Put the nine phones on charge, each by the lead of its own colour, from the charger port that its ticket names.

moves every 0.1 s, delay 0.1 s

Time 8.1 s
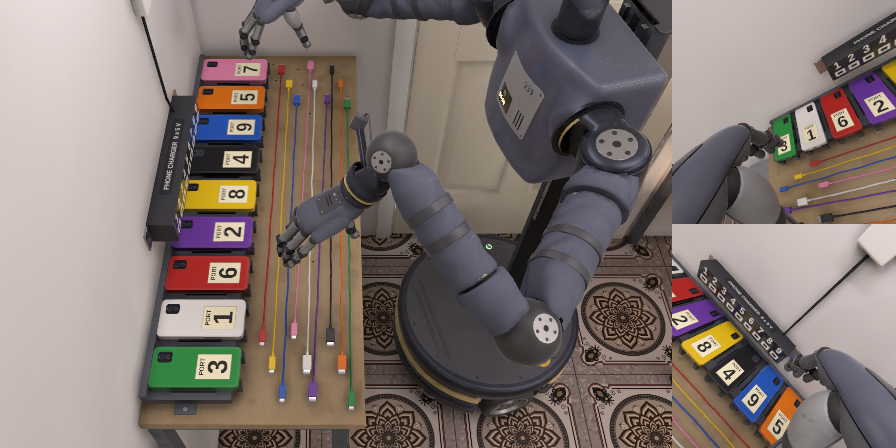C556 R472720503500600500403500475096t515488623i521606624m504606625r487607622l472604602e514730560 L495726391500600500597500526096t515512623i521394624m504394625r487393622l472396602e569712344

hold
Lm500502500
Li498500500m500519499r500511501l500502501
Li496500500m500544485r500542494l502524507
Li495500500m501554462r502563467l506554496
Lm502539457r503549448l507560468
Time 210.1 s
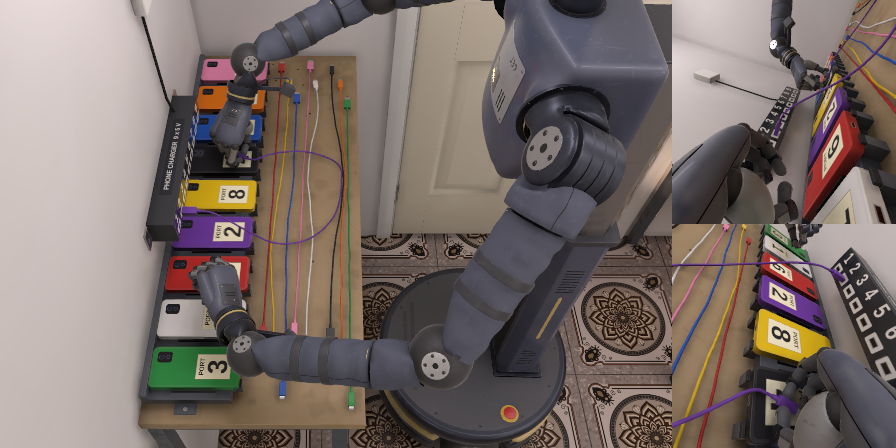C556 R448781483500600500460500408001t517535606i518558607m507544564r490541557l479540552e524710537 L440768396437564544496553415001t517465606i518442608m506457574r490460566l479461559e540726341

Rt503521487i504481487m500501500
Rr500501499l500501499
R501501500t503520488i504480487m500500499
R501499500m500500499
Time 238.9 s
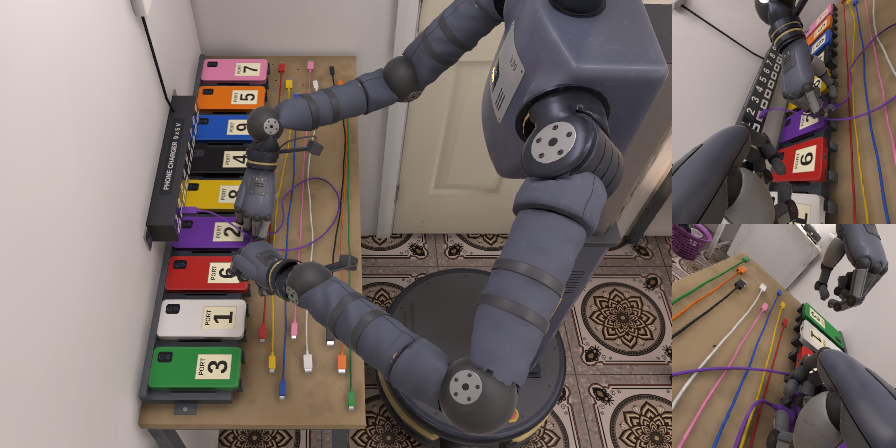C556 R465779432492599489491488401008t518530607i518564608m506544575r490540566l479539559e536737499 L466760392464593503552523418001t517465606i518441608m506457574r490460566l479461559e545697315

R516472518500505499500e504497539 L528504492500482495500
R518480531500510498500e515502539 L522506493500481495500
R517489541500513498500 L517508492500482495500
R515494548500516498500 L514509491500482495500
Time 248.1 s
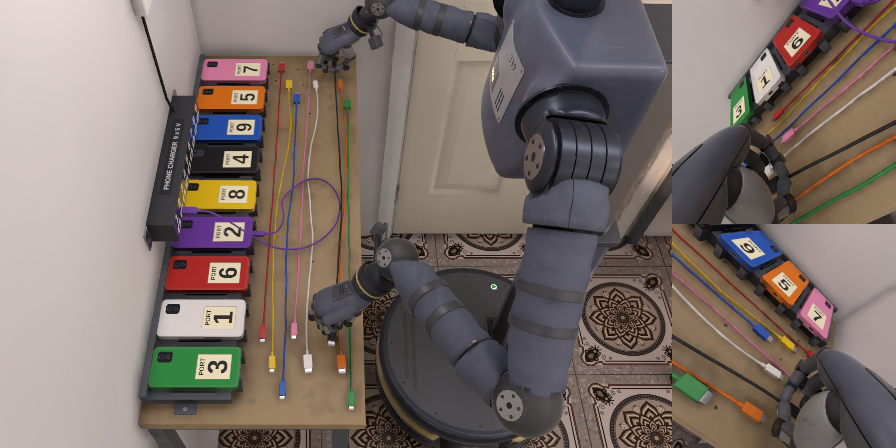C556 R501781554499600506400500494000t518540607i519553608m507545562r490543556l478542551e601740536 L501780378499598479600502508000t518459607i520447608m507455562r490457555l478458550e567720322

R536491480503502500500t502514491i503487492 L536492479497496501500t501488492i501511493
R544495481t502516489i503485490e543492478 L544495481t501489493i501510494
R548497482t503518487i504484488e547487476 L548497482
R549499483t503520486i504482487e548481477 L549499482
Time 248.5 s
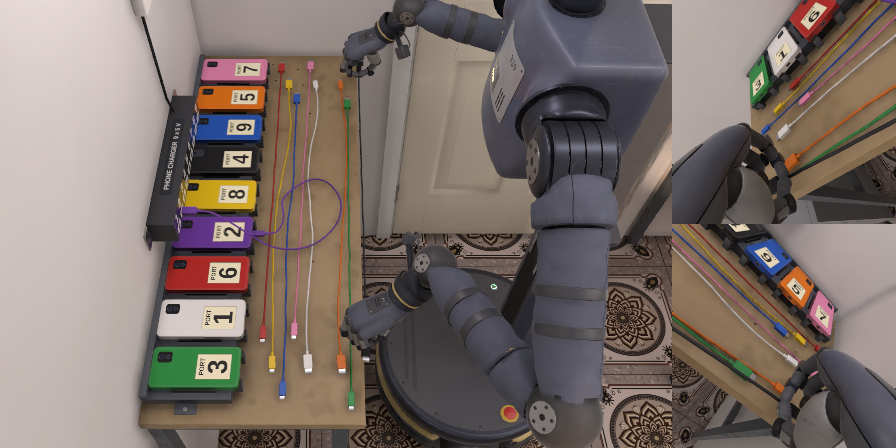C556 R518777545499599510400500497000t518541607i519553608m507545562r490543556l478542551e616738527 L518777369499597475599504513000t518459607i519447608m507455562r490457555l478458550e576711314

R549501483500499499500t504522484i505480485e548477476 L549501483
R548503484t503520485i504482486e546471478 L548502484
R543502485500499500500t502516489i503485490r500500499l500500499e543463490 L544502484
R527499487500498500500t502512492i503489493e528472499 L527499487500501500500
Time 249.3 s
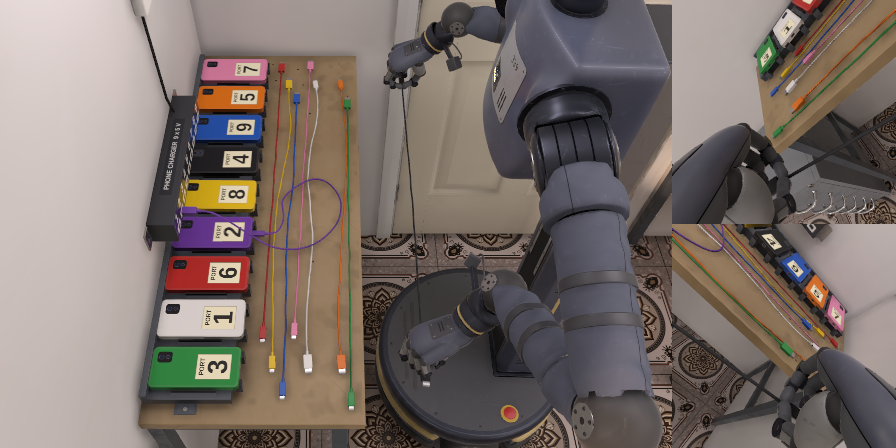C556 R538775534499599511400500493000t517540607i519553608m507545562r490543555l478542550e642723518 L538775358499597475599504510000t518459607i519447608m507455562r490457555l478458550e581688304

R450489504499493500500l500500501 L450488506500507499500
R451490505499490500500 L451490510500510500500
R452491506500488500500t502512492i503489493r500500501e448510536 L452492514500512500500t501488492i502511493
R456493504500486500500t502514490i503487491e452504532 L456493516500514500500
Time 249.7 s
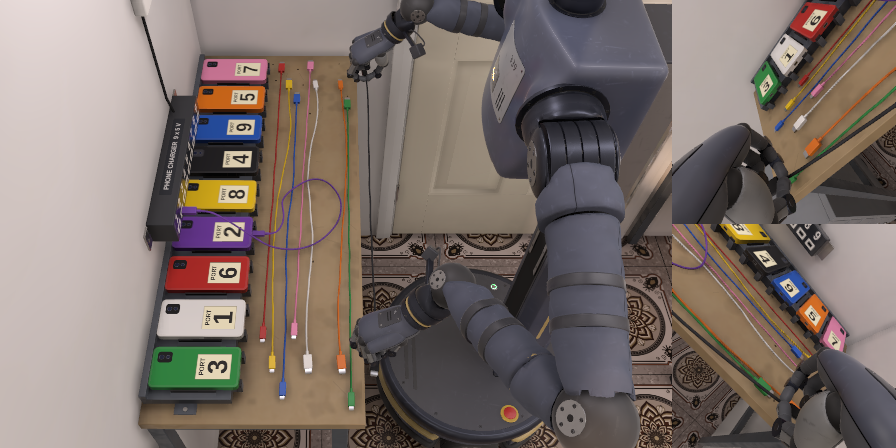C556 R516770536498599510402500480000t517540607i519553608m507545562r490543555l478542551e621733533 L516770361496597475600503498000t518459607i519447608m507455562r490457555l478458550e577690305

R461495502500484500500t502516489i503485490e458498529 L461494517501516501500t502486491i503513492
R469495500500483501500t503518487i504484488 L469495519501517501500t502484489i502515490
R476495498500483501500t503520485i504482486 L476496520500517500500t502482487i503516488e486508504
R480496497500483501500t504522484i505480485 L480496521500518500500t503483488i504516489
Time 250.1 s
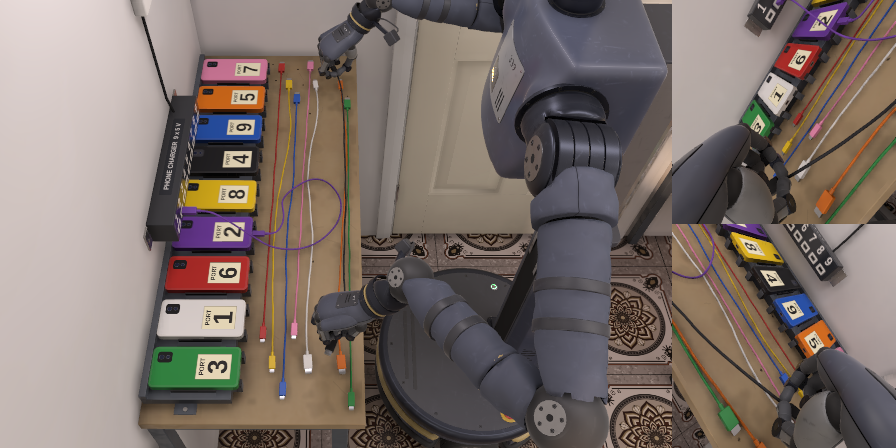C556 R500768537496599510410501457000t518541607i519553608m507545562r490543556l478542551e602733546 L500767369490597477596503474000t518459607i519447608m507455562r490457555l478458550e571697308

R481496496499482500500t503520485i504482486r500500499 L481495522500518501500t502486491i503513492
R481494494499482500500t503521485i504481486 L481495525500518501500t501489493i502510494
R481492492500482500500t503519487i504483488 L481493528501518500500
R482491490500482500500t503518487 L482491530501518500500
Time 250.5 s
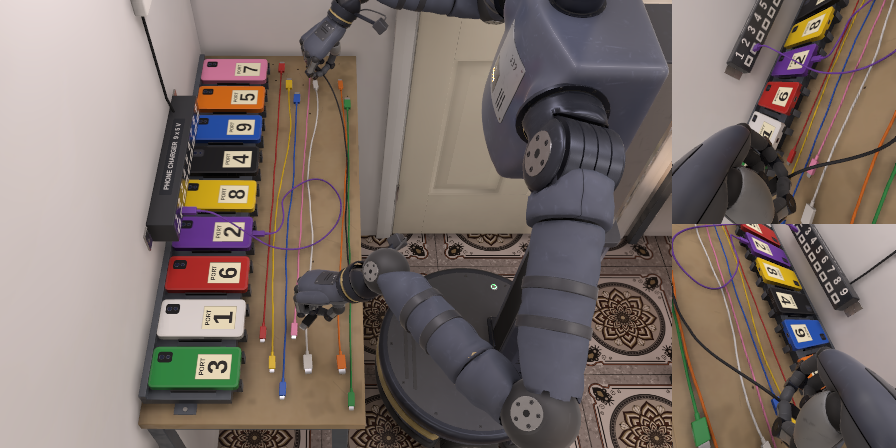C556 R491766534494600508424501434000t518541607i519553608m507545562r490543556l478542551e590729553 L491765380484597480586503448000t518459607i519447608m507455562r490457555l478458550e565701311

R482490489499482500500t502514491i503487492m500500499r500501499l500500499 L482489532500518500500
R482489489499482501500t502513491i503488492 L482489533500518500500
R481489489500483501500t502512492i503489493m500500501 L481490534500518500500
R480491489500484500500t501511493i502490494m500500501l501500500 L479492536501517500500
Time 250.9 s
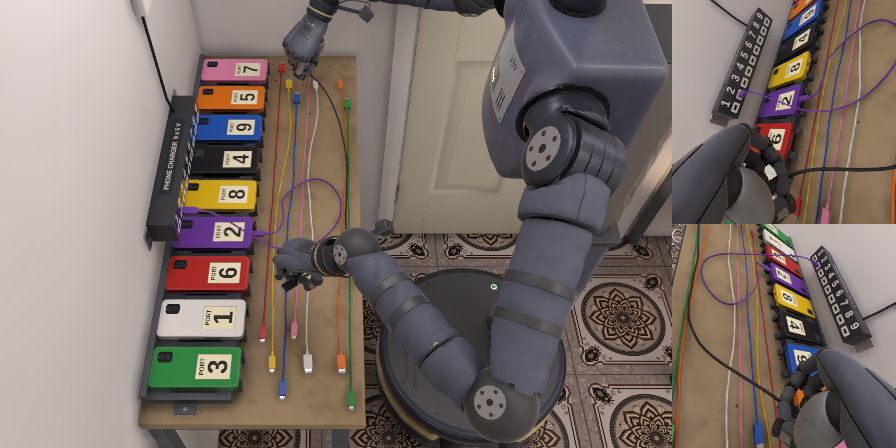C556 R483761530492599506445500416000t518541607i519553608m507545561r490544555l477542550e576726556 L483761394480597485568503427000t518459607i519447608m507455562r490457555l478458550e554706316

R477493489499486500500r500500501 L477494537501515500500
R474495489499488500500l501500501 L475496540500513501500t502487491i502512492
R472497489499489501500t501511493 L473498542500512501500t502485490i503514491
R472498488498489501500 L472498543500512501500t502483488i503515489
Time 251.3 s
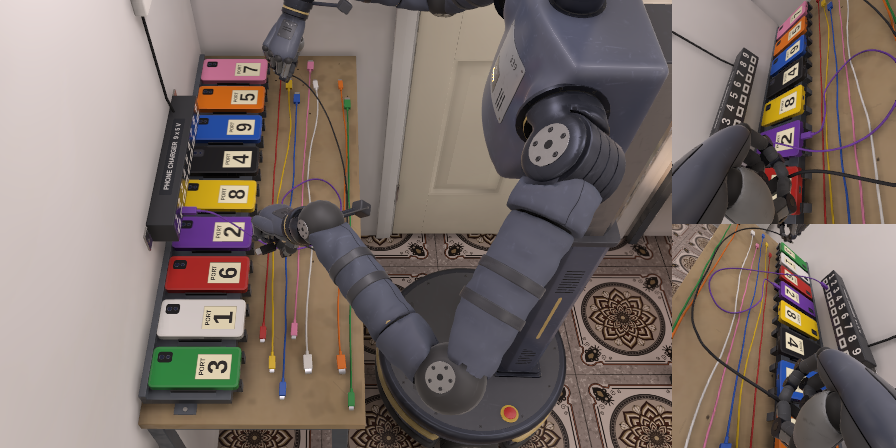C556 R472758525491600503464500407000t518540607i520553609m507545562r490544556l478542551e561725554 L472759412477597491550504414000t518459607i519447608m507455562r490457555l478458550e540711326

R472497488498489500500t501514491i501488492 L472498543500511501500t503481486i504517487
R471497489499490500500i502487491 L472499543500511501500t503479485i504519486
R471498489499490501500 L472499543500512501500t504478484i505519485e468496538
R472498489499490501500t501515490 L472499542501511501500
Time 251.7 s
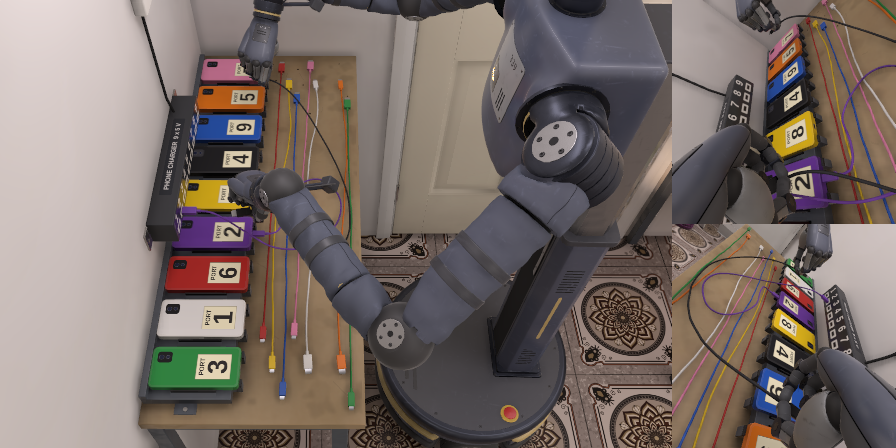C556 R460758520490600499480497402000t518541607i519553608m507545562r490544556l478542551e545722547 L460758431475597494534504406000t518459607i519447608m507455562r490457555l478458550e525713343

R473498489499490501500t502513491i503488492 L472499538501510501500
R476499492499491501500t501511493i502490494 L474501529500509501500i505520485
R479501495500493501500 L476502519500508501500
R483502497500495500500 L478504509500506501500
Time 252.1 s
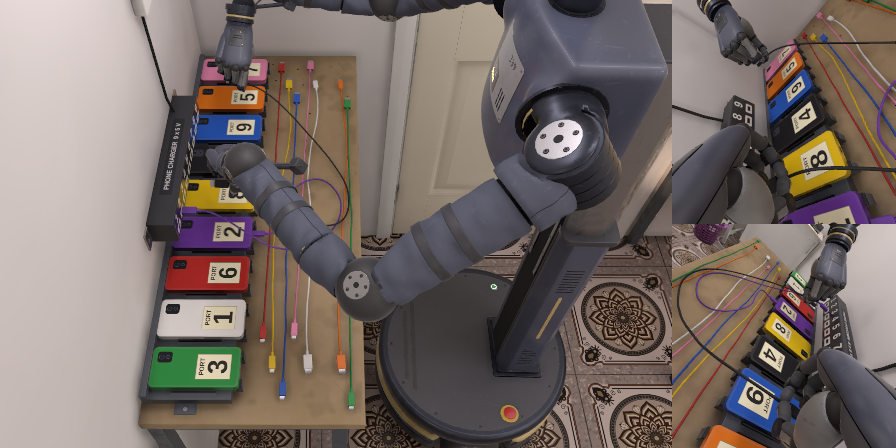C556 R448757516490599496494495400000t518540607i519553608m507545562r490544556l478542551e530716539 L448759446473596498520504402000t518459607i519447608m507455562r490457555l478458550e513711360

R487503498500497500500t501511493 L480504502500504501500
R491503500500498501500t501512493i501489493 L485503500
R494502500t501512492 L490502500501501500500t503482487i504517488
Lt502486491i503513492m500500499r500499499
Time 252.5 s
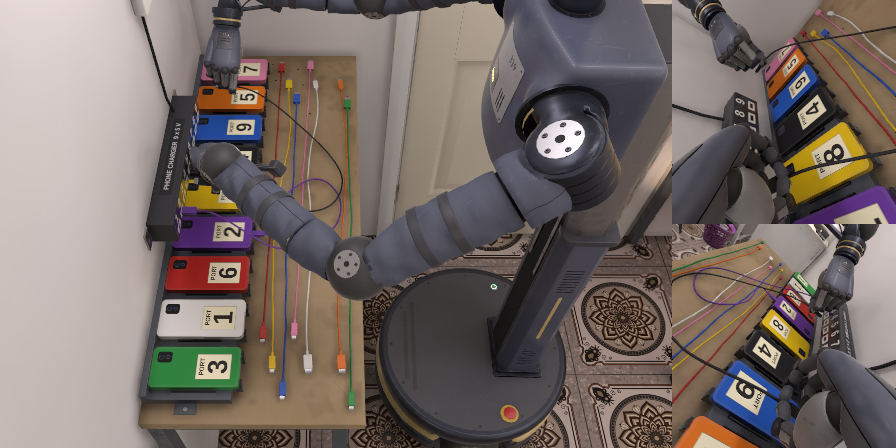C556 R443759515489599495499495400000t518540607i520553609m507545562r490544556l478542551e522710534 L440760448473596500514504401000t518459607i519447608m507455562r490457555l478458550e510709368

Rt501513492i501488492 L499500499500500501500t501489493i502510494
Rt501513491
Rt501514491 Lm500500501r500500501
hold
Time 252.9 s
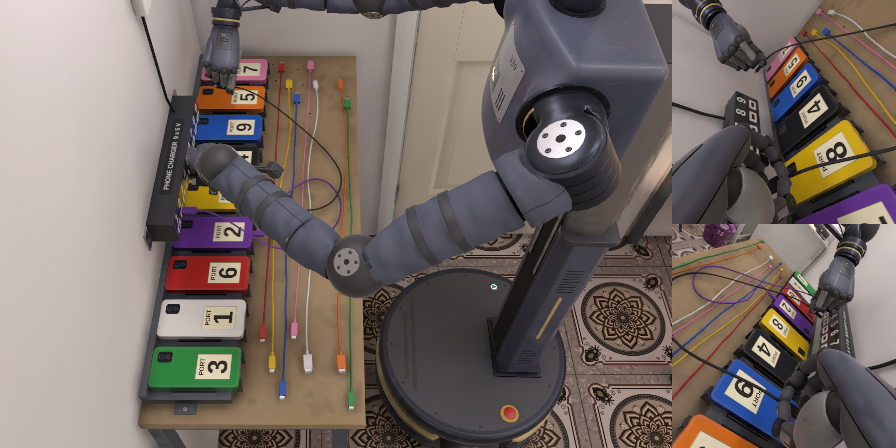C556 R442759515489599495499495400000t518541607i519553608m507545562r490544556l478542551e521710533 L439760448472596501514505401000t518459607i520447609m507455561r490456555l478458550e510709369

Rt501511493i502490494
hold
L500499500
Rt501511493 L499499500
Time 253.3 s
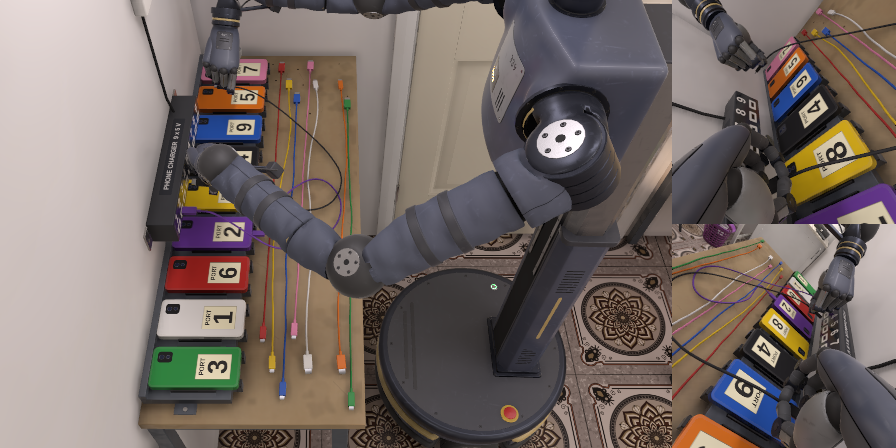C556 R442759515489599495499495400000t518540607i520553609m507545562r490544556l478542551e521710533 L439760448472596500514505401000t518459607i520447609m507455562r490456556l478458550e510709369

Rt501512493i501489493 L497499500500501500500
Rt501512492 L495499500
L494499499
Rt501513492i501488492 L494499499
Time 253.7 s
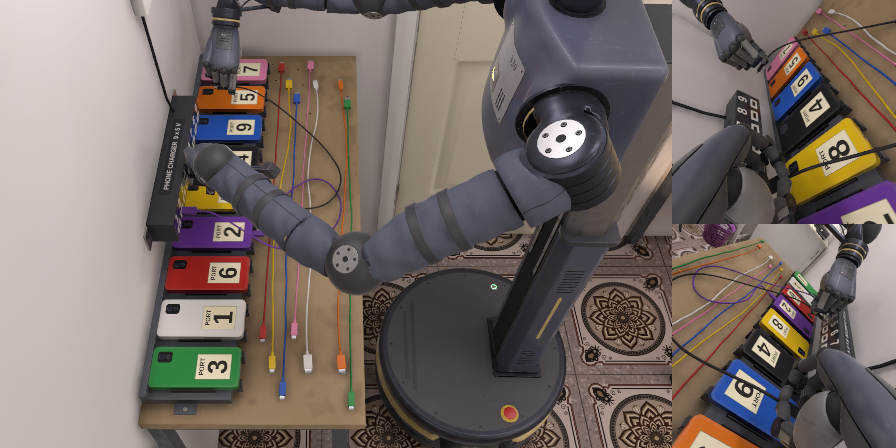C556 R442759515489599495499495400000t519540607i521553609m507545562r490544556l478542551e521710533 L437760448472596501513504401000t518459607i520447609m507455562r490456556l478458550e509709370

Rt501513491 L495499500
Rt501514491 L495499500
Lt501487491i502512492
Rt501511493i502490494 L496500499t501485489i502514490l500500501
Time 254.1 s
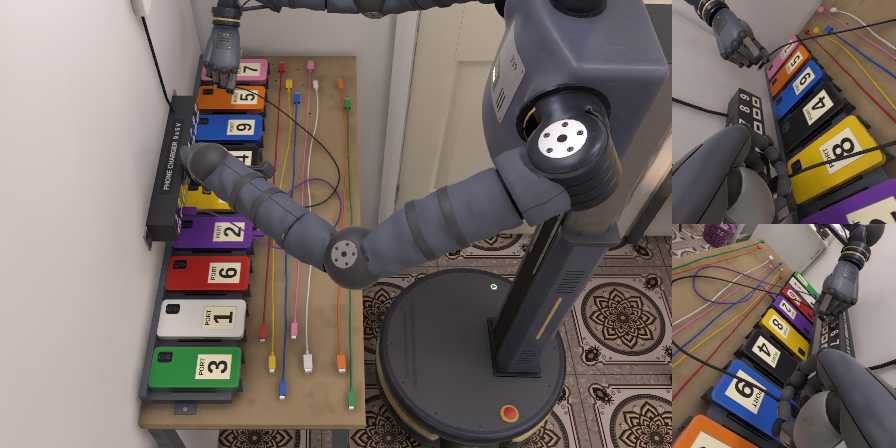C556 R443759515489599495499495400000t518541607i519553608m507545562r490544556l478542551e521710533 L436760448472596501513504401000t518459607i520447609m507455562r490456556l478458550e509708372

Lt502483488i503516489
Lt503481486i504517487
Ri502490493 L497500499t503479485i504519486
Lt503478484i504520485
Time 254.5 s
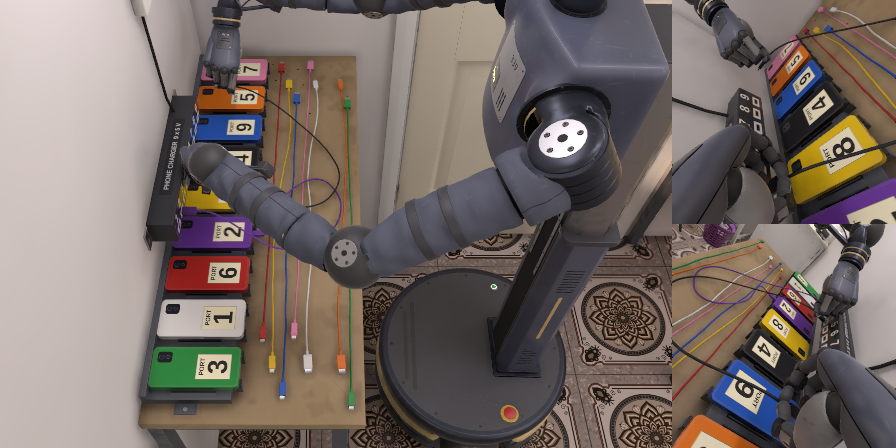C556 R443759515489599495499495400000t518540607i519553609m507545562r490544556l478542551e521710533 L436760448472596501513504401000t518459607i519447608m507455562r490456556l478458551e509708372

L499500499
L501500499
L503500498
L505500498500500501500
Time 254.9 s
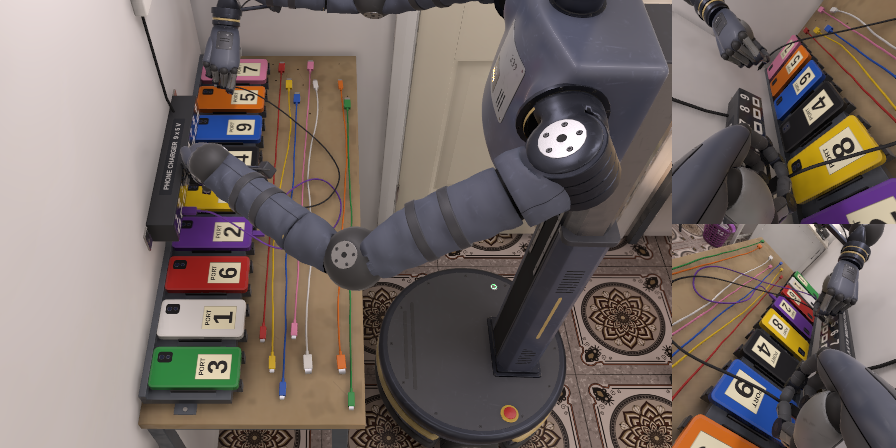C556 R442759515489599495499495400000t518541607i519553608m507545562r490544556l478542551e521710533 L436760448472596501513505401000t518459607i519447608m507455562r490456556l478458551e509708372

L504500498500500502500t502482487i503517488r500500499l501500500
L503500498t502486490i503513491m500500499l501500499
L501499499500500501500t501487491i502513492
Lt501489493i502510494
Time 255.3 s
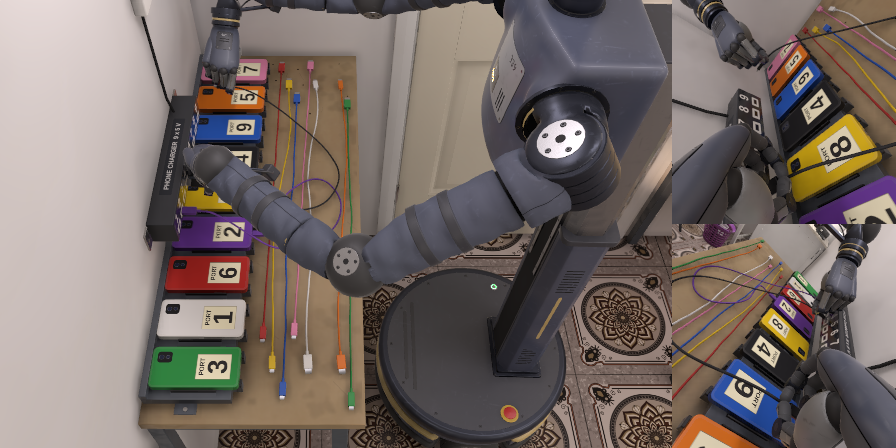C556 R442759515489599495499495400000t518541607i519553608m507545562r490544556l478542551e521710533 L437760447470595501513505401000t518459607i519447608m507455562r490456555l478458550e510709369

Lm500500501
Ll500500501
hold
hold
